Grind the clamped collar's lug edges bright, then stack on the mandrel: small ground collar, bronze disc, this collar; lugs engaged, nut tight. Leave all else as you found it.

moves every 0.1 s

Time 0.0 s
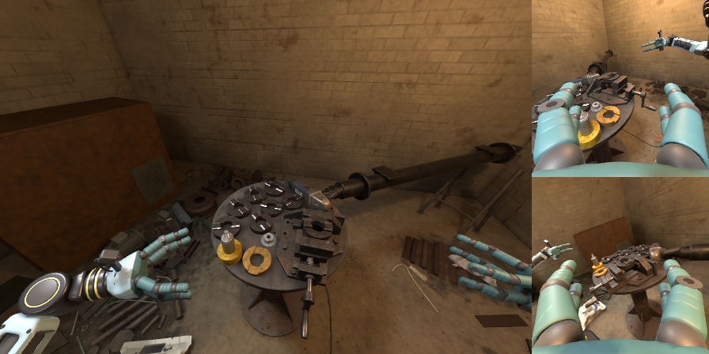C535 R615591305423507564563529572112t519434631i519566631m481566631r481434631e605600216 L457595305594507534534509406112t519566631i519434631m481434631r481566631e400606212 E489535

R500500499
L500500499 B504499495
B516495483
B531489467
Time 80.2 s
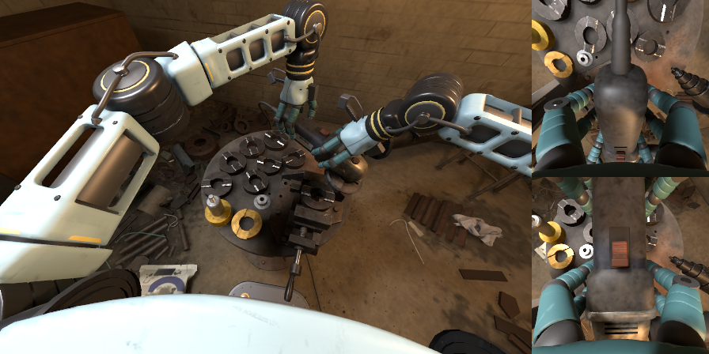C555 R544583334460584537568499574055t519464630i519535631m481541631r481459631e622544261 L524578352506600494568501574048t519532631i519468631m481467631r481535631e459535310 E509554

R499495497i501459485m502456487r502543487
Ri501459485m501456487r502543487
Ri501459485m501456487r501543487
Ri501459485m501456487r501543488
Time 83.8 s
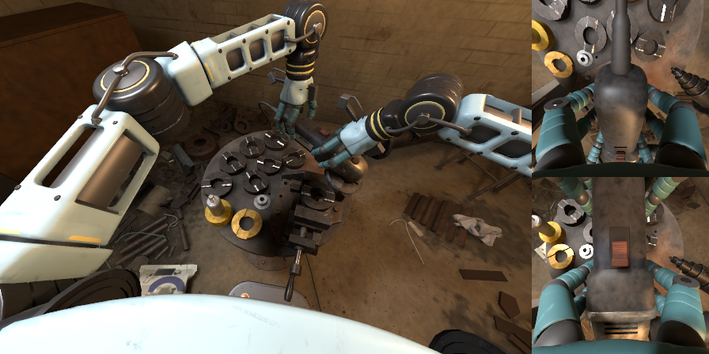C555 R544583334460584537568499574055t519464630i519535631m481541631r481459631e622544261 L524578352506600494568501574048t519532631i519468631m481467631r481535631e459535310 E509554

hold
hold
hold
hold
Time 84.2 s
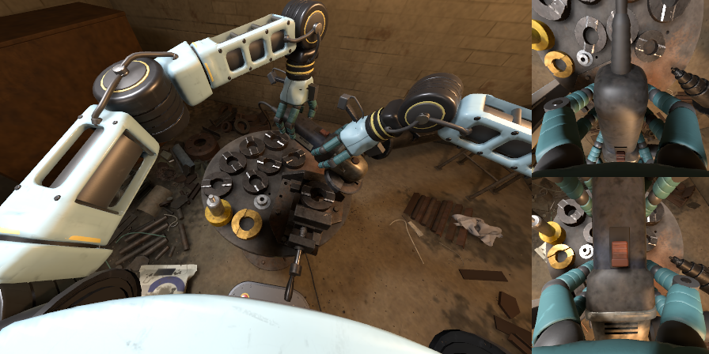C555 R544583334460584537568499574055t519464630i519535631m481541631r481459631e622544261 L524578352506600494568501574048t519532631i519468631m481467631r481535631e459535310 E509554

hold
hold
hold
hold
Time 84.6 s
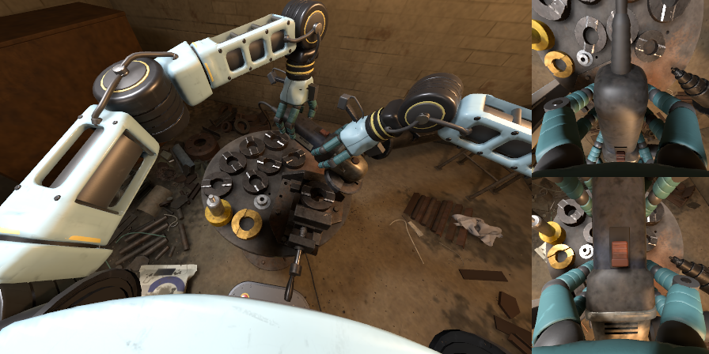C555 R544583334460584537568499574055t519464630i519535631m481541631r481459631e622544261 L524578352506600494568501574048t519532631i519468631m481467631r481535631e459535310 E509554

hold
hold
Lt500474492i501539483m501540484r501459484
L498499498t500487498i501520495m501521496r501479496
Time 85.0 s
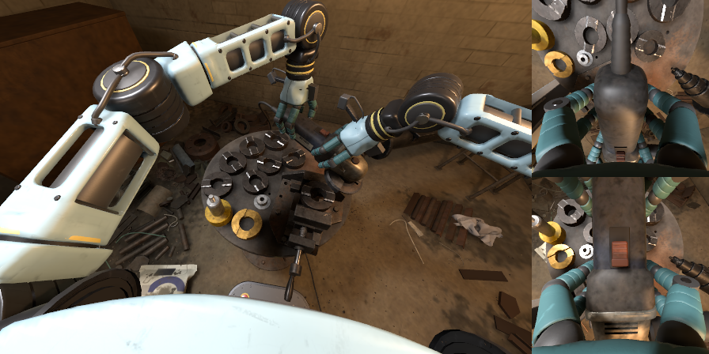C555 R544583334460584537568499574055t519464630i519535631m481541631r481459631e622544261 L524578352506600494568501574048t519533631i519468631m481466631r481535631e459535310 E509554

Lt500501500i500499500m500499500r500501500
Lt500502500i500498500m500498500r500502500
Lt500504500i500496500m500496500r500504500
L498499498500500500500t500511500i500488500m500489500r500510500
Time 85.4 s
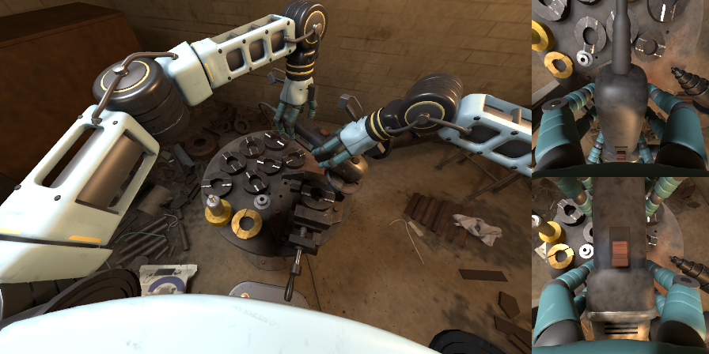C555 R544583334460584537568500574055t519464630i519535631m481541631r481459631e622544261 L524578352506600494568500573056t519537631i519465631m481463631r481539631e459535310 E509554

Lt500525499i500475499m500477500r500524499
Lt500528500i500474501m500476501r500526500
Lt500519500i500479500m500479500
hold
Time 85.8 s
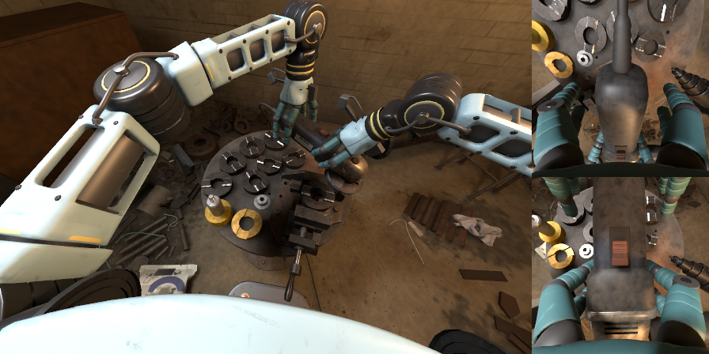C555 R544583334461584537568500574055t519464630i519535631m481541631r481459631e622544262 L524578352506600493568501573112t519566631i519437632m481437632r481565631e459535310 E509554

Li500495499m500495499
hold
hold
hold
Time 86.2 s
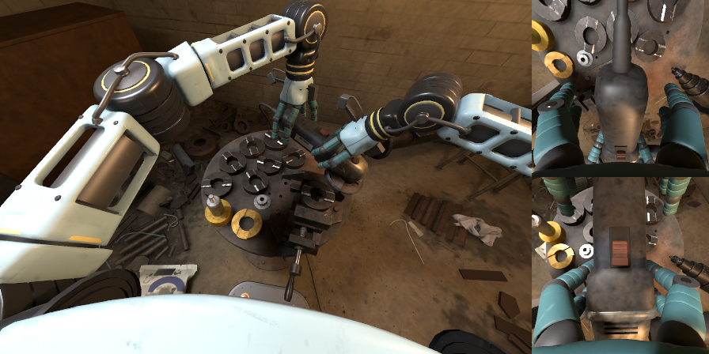C555 R544583334461584537568500574055t519464630i519535631m481541631r481459631e622544262 L524579352506600494568501573112t519566631i519434631m481434631r481567631e459535310 E509554

hold
L497490498
L496476499
L496465499501501499500
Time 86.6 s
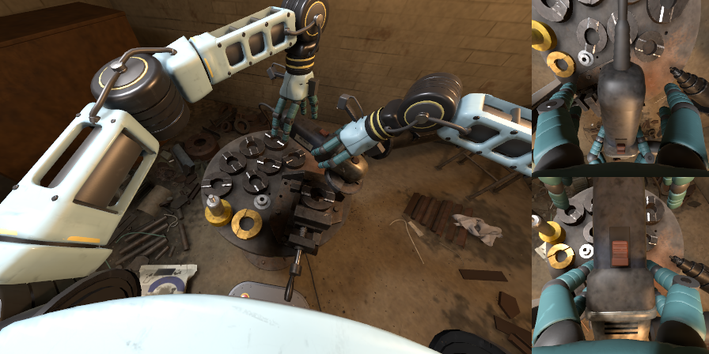C555 R544583334461584537568500574055t519464630i519535631m481541631r481459631e622544262 L523574352506600494568501573112t519566631i519434631m481434631r481567631e459534309 E509554

L495461499502502499500
L495467497504506498500
L493474496508511496500
L492486494513518494500
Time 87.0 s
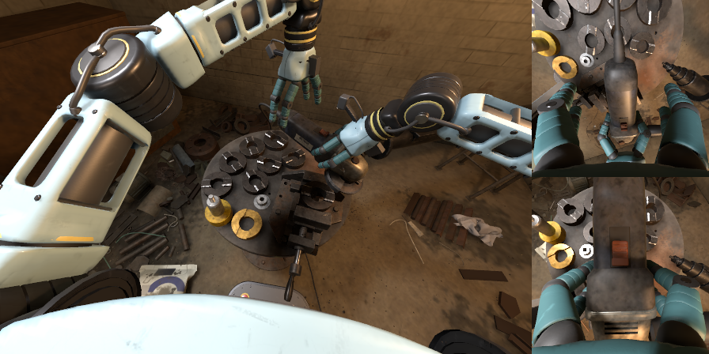C554 R544583334461584537568500574055t519464630i519535631m481541631r481459631e622544262 L522563352509600499574494567112t519566631i519434631m481434631r481567631e458529308 E509554

L490494493517525491500
L490502491519529490500
L490505490520531489500
L490507490521530489500
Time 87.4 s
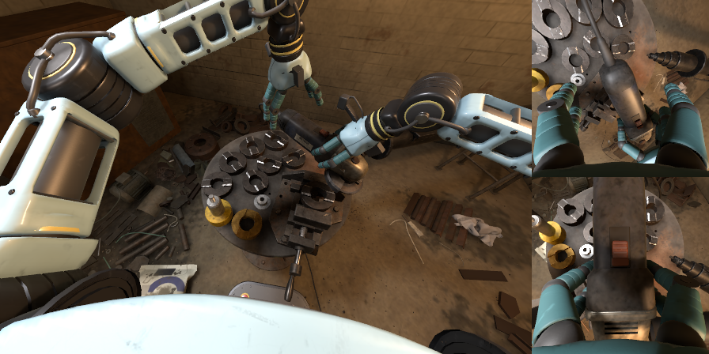C555 R544583334461584537568500574055t519464630i519535631m481541631r481459631e622544262 L520565350525595519591470530112t519566631i519434631m481434631r481567631e437532310 E509554

L490507490520530489500e451515497
L494507489518527490500
L499508486515523492500
L507508483510515494500
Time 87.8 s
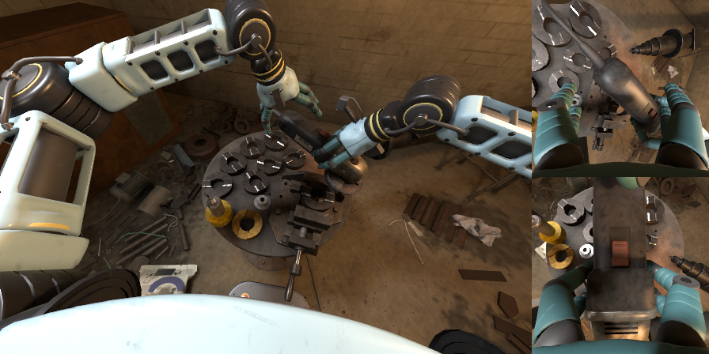C554 R544584334461584537568500574055t519464630i519535631m481541631r481459631e622544262 L519568348540588527591459498112t519566631i519434631m481434631r481567631e427536309 E509554

L514509480505508497500
L519508478
L522509476500501499500
L518506480
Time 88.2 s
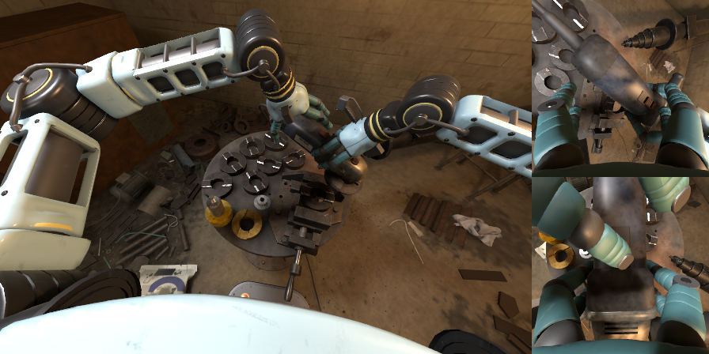C554 R544584334461584537568500574055t519464630i519535631m481541631r481459631e622544262 L526571341543586527590457493112t519566631i519434631m481434631r481567631e428537309 E509554

hold
L502500494
L498499497500500500500
L498499498
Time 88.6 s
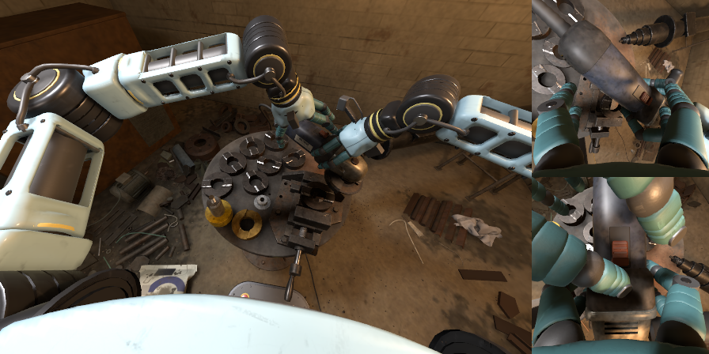C554 R544584334461584537568500574055t519464630i519535631m481541631r481459631e622544262 L528572339543586527590457493112t519566631i519434631m481434631r481567631e429538310 E509554

hold
hold
hold
L500499499
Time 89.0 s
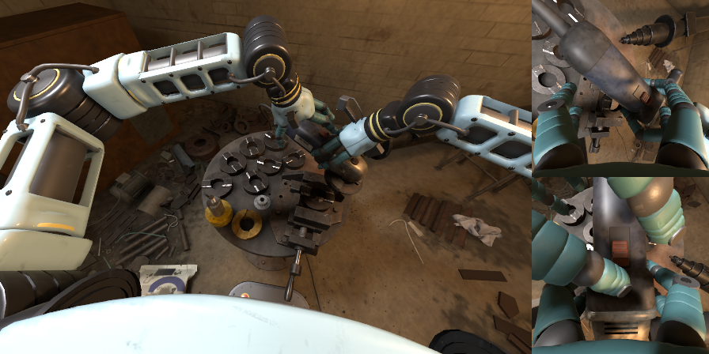C554 R544584334461584537568500574055t519464630i519535631m481541631r481459631e622544262 L528572339543586527590457493112t519566631i519434631m481434631r481567631e429537310 E509554

hold
hold
hold
hold
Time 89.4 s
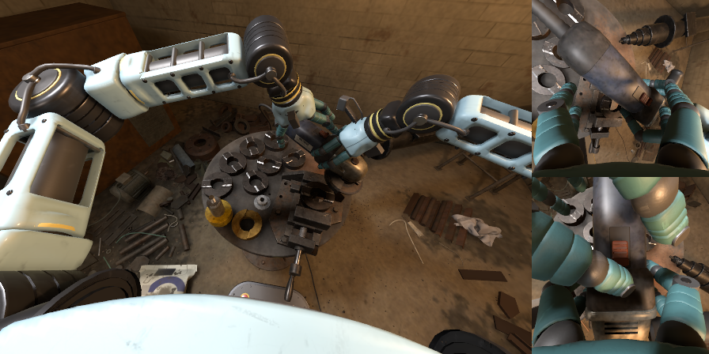C554 R544584334461584537568500574055t519464630i519535631m481541631r481459631e622544262 L528572339543586527590457493112t519566631i519434631m481434631r481567631e430537310 E509554

hold
hold
hold
hold
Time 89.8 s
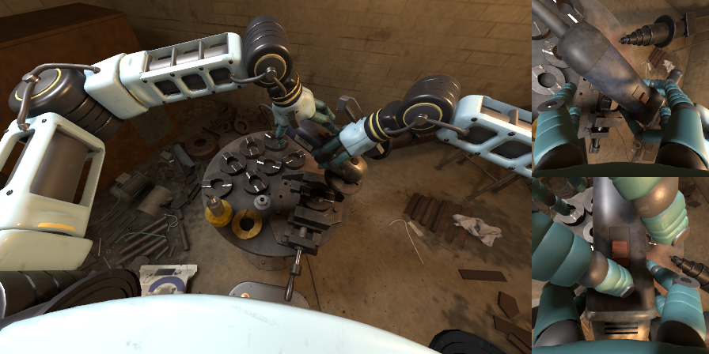C554 R544584334461584537568500574055t519464630i519535631m481541631r481459631e622544262 L528572339543586527590457493112t519566631i519434631m481434631r481567631e430537310 E509554

hold
hold
hold
hold
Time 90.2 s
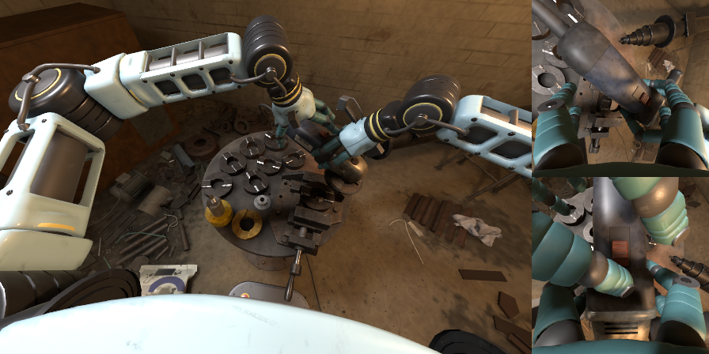C554 R544584334461584537568500574055t519464630i519535631m481541631r481459631e622544262 L528572339543586527590457493112t519566631i519434631m481434631r481567631e430537310 E509554

hold
hold
hold
hold
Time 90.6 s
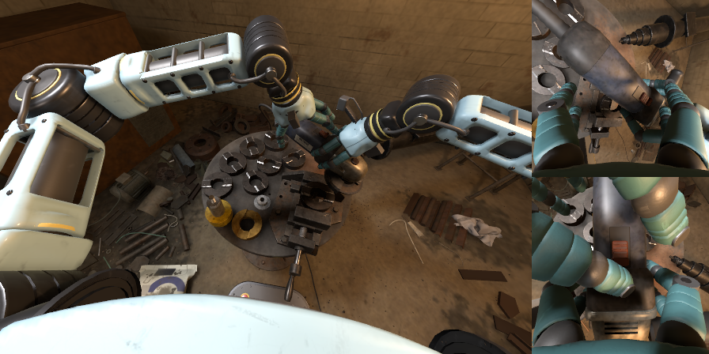C554 R544584334461584537568500574055t519464630i519535631m481541631r481459631e622544262 L528572339543586527590457493112t519566631i519434631m481434631r481567631e430537310 E509554

hold
hold
hold
hold
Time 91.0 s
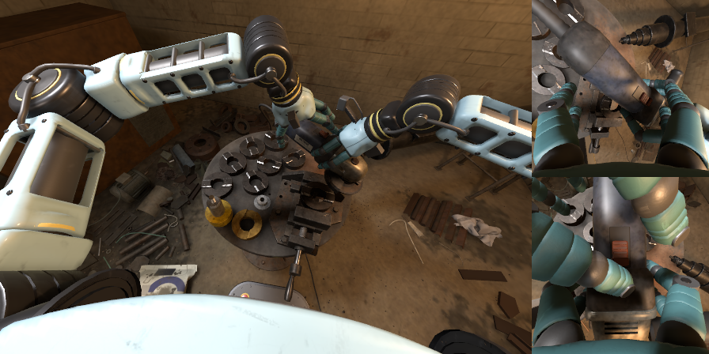C554 R544584334461584537568500574055t519464630i519535631m481541631r481459631e622544262 L528572339543586527590457493112t519566631i519434631m481434631r481567631e430537310 E509554

hold
L499506497
L499513497500500500500
L498516498
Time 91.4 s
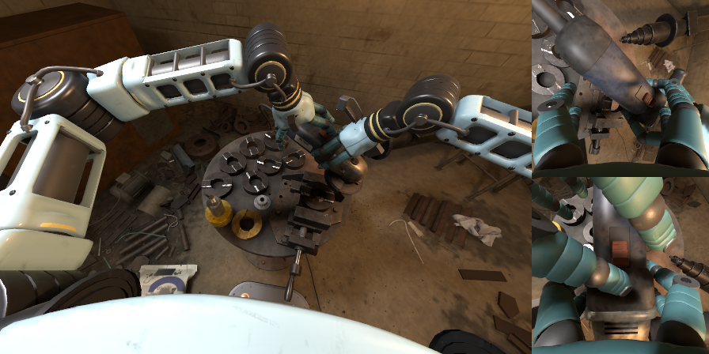C554 R544584334461584537568500574055t519464630i519535631m481541631r481459631e622544262 L528575339543586527590457493112t519566631i519434631m481434631r481567631e430538310 E509554

L496512500499500500500
L494507502
L492502503
L492499504r500499500
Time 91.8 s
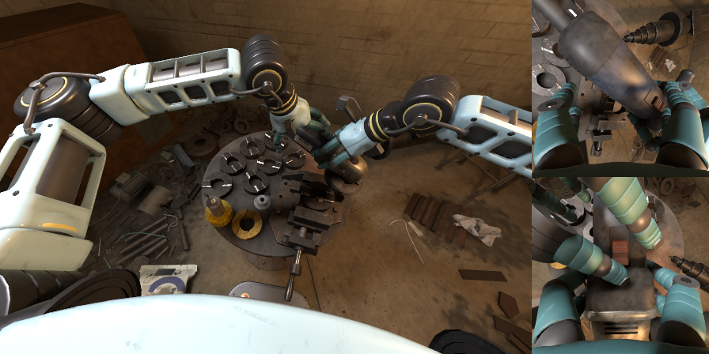C554 R544584334461584537568500574055t519464630i519535631m481541631r481459631e622544262 L526577340543586526590457494112t519566631i519434631m481434631r481569630e428540310 E509554

L492498504
L493498505r500495501
L493498504r500494502
L494497503r500492503
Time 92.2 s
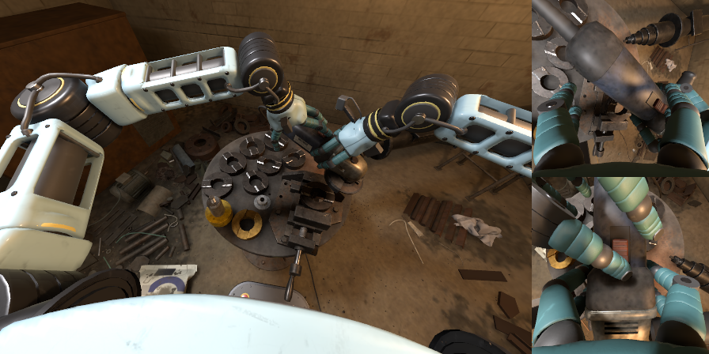C554 R544584334461585536568500574055t519464630i519536631m481541631r481459631e622544262 L525577342543586526590457493112t519566631i519434631m481434631r481573628e427541309 E509554

L496495501r500489505
L499489497r500488505
L501482496r500488505
L494479502r500489504
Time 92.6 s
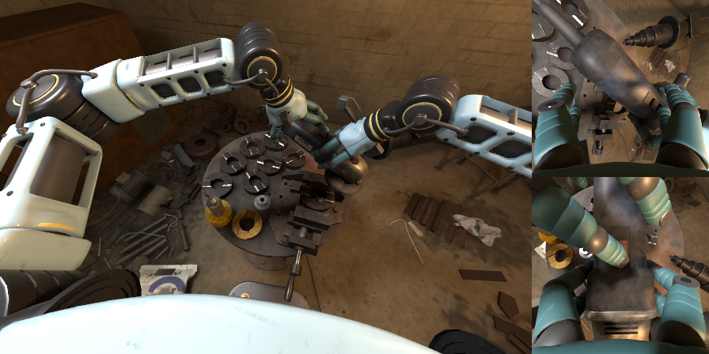C555 R544584334461585536568500573055t519464630i519536631m481541631r481459631e622544262 L525573342543586526590457494112t519566631i519434631m481434631r481563632e427539309 E509554

L485479511r500497501
L474478518r500503499
L468475519r500506498
L466466510
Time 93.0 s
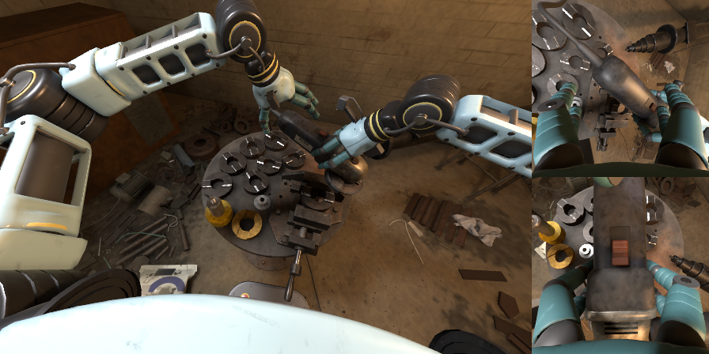C555 R544584334461585536568500573055t519464630i519536631m481541631r481459631e622544262 L517565348543586526590457494112t519566631i519434631m481434631r481564632e424538308 E509554

L468459500
L478467494
L488481494
hold
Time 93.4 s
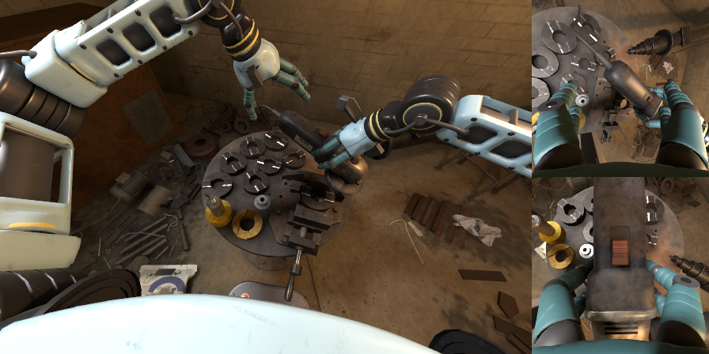C554 R544584334461585537568500573055t519464630i519536631m481541631r481459631e622544262 L510556347543586526590457494112t519566631i519434631m481434631r481566631e419534306 E509554

hold
hold
hold
hold
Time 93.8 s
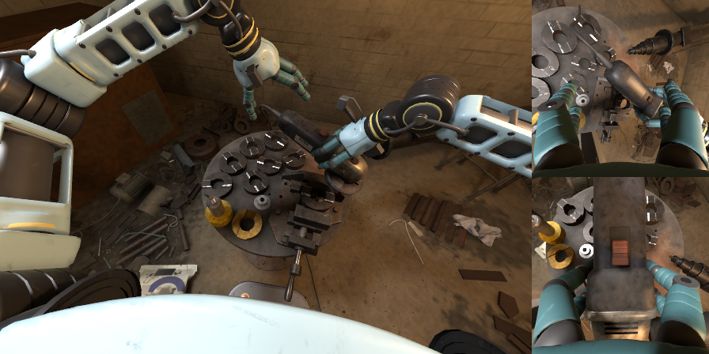C555 R544584334461585537568500573055t519464630i519536631m481541631r481459631e622544262 L510556347543586526590457494112t519566631i519434631m481434631r481566631e419534305 E509554

hold
hold
hold
hold
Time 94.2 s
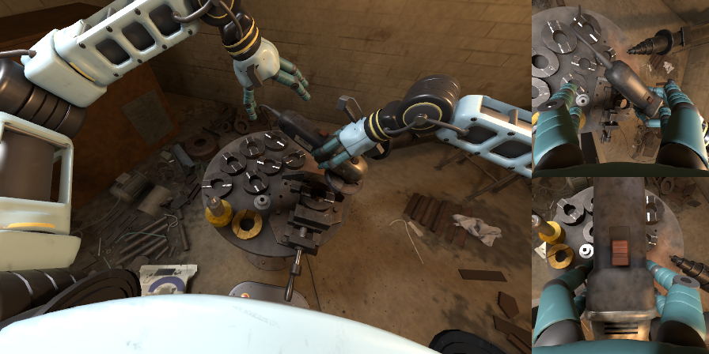C555 R544584334461585537568500573055t519464630i519536631m481541631r481459631e622544262 L510556347543586526590457494112t519566631i519434631m481434631r481566631e419534305 E509554

L499499498
hold
hold
hold
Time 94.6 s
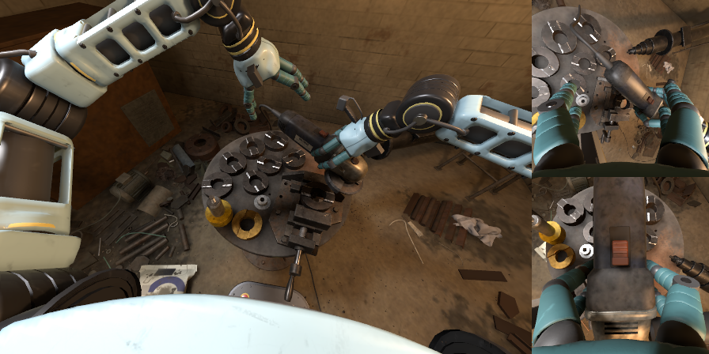C555 R544584334461585537568500573055t519464630i519536631m481541631r481459631e622544262 L510556347543586526590457494112t519566631i519434631m481434631r481566631e419534305 E509554

hold
hold
hold
hold
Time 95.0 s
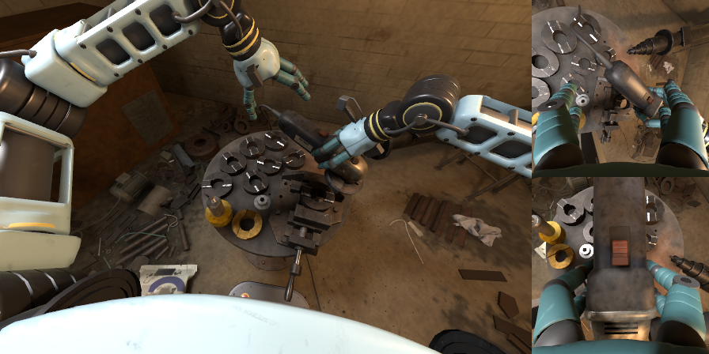C555 R544584334461585537568500573055t519464630i519536631m481541631r481459631e622544262 L510556347543586526590457494112t519566631i519434631m481434631r481566631e419534305 E509554

hold
hold
hold
hold
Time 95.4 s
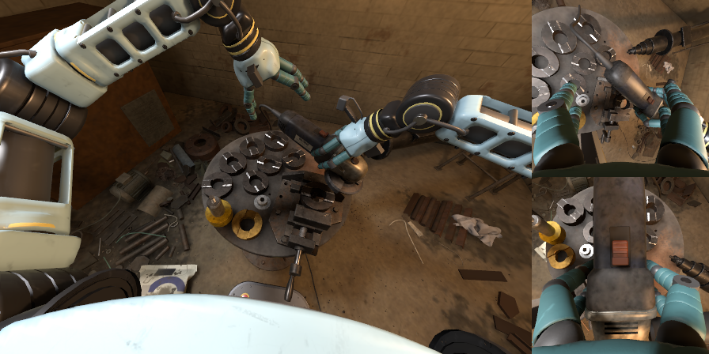C555 R544584334461585537568500573055t519464630i519536631m481541631r481459631e622544262 L510556347543586526590457494112t519566631i519434631m481434631r481566631e419534305 E509554

L511517499
L523533499500500499500e513509507
L532540493
L534533485
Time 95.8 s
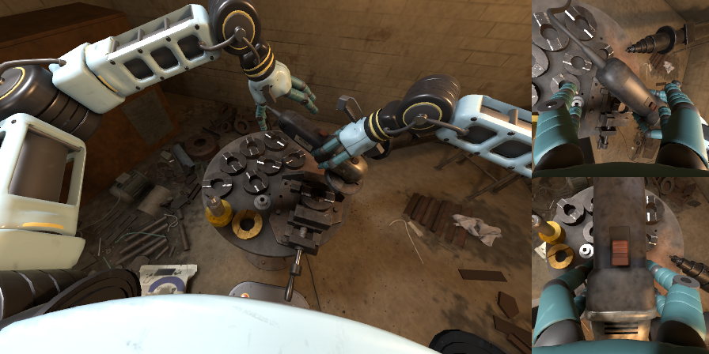C555 R544584334461585536568500573055t519464630i519536631m481541631r481459631e622544262 L518566347543586526590457494112t519566631i519434631m481434631r481566631e423536307 E509554

L532523477
L528517473
L520516478
L512517485500500499500
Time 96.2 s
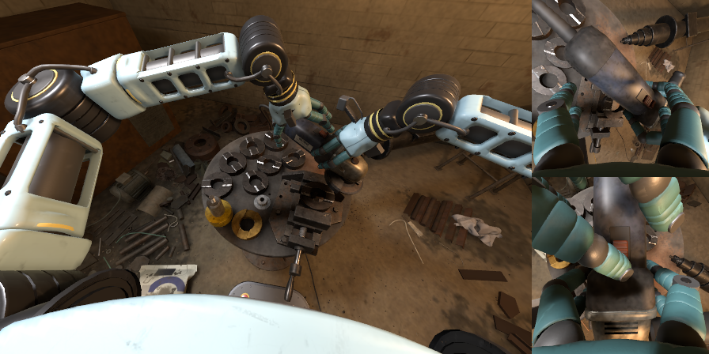C554 R544584334461585537568500573055t519464630i519536631m481541631r481459631e622544262 L527574340543586526590457494112t519566631i519434631m481434631r481566631e429538310 E509554

L504517493
L498515498
L494509502
L492504503
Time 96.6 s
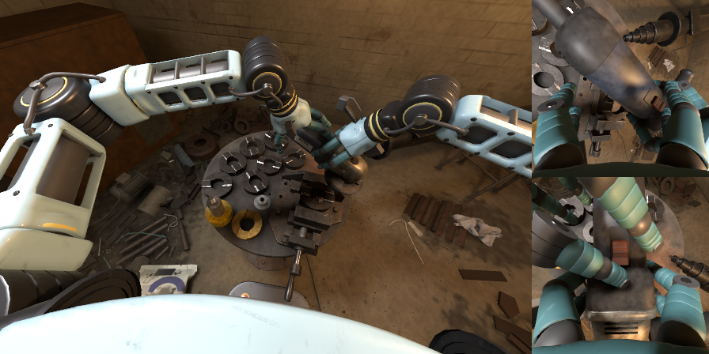C555 R544584334461585536568500573055t519464630i519536631m481541631r481459631e622544262 L527578340544586526589456494112t519566631i519434631m481434631r481568630e428540310 E509554

L492500504
L492499505r500496501
L492498505r500494502
L492497505r500492503
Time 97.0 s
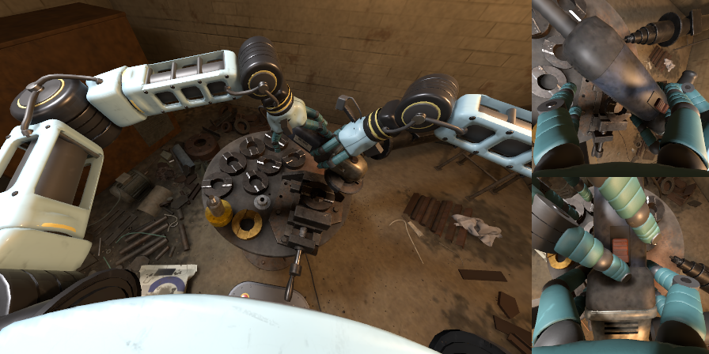C554 R544584334461585536568500574055t519464630i519536631m481541631r481459631e622544262 L525578341544586526590456493112t519566631i519434631m481434631r481572628e427541309 E509554

Lr500490504
L496496500r500490504
L500489497
L501481496r500492504
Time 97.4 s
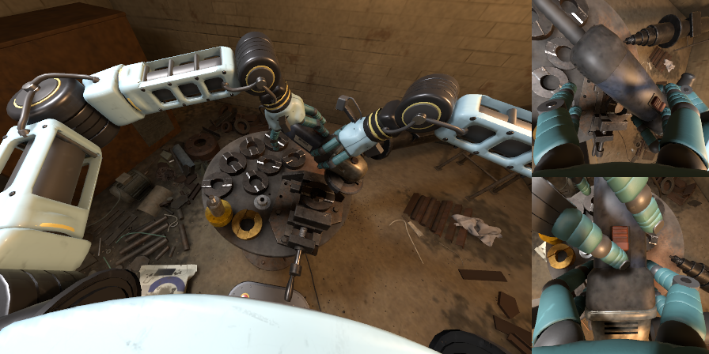C555 R544584334461585536568500573055t519464630i519536631m481541631r481459631e622544262 L525576342544586526590456494112t519566631i519434631m481434631r481566631e426541309 E509554

L495476503r500492503
L485477510r500495502
L475478518r500502499
L468475519r500505498
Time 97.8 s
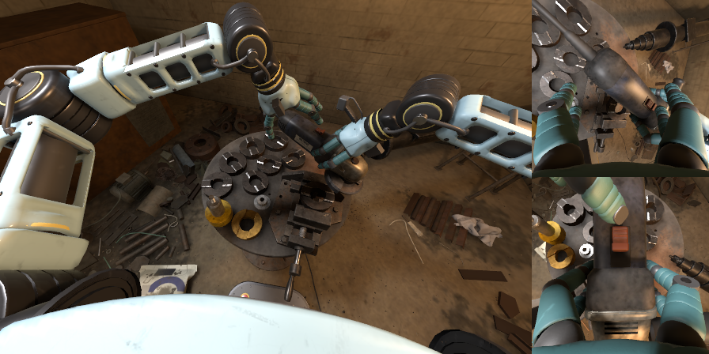C554 R544584334461585537568500573055t519464630i519536631m481541631r481459631e622544262 L520569346544586526590456494112t519566631i519434631m481434631r481562633e425538308 E509554

L465466511
L466459501
L477467494
L488481494
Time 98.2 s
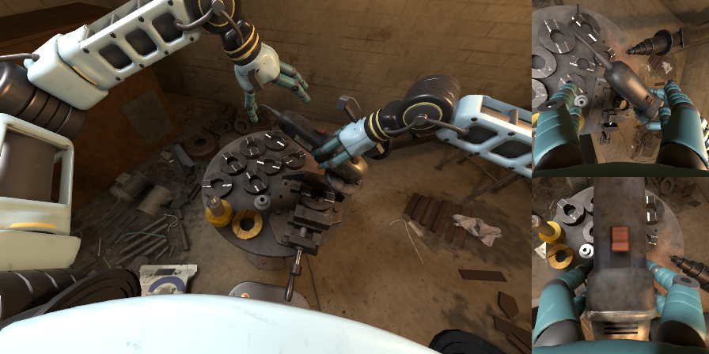C554 R544584334461585537568500573055t519464630i519536631m481541631r481459631e622544262 L510557348544586526589456494112t519566631i519434631m481434631r481566631e419535305 E509554

hold
hold
hold
hold
